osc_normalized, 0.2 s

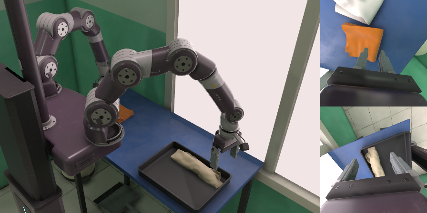R 380 -471 169, -1 -1 -100, -99 16 0, 93. L 427 251 62, 1 -14 -99, -8 99 -14, 34. Base. Camera -444 -913 1041, 60 56 -58, 69 -72 1

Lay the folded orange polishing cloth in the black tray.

[-0.006, -0.018, 0.008, 0.002, 0.000, -0.004, -0.97, 0.005, 0.066, -0.024, -0.008, 0.000, 0.002, 0.28, 0.000, 0.000, 0.000]
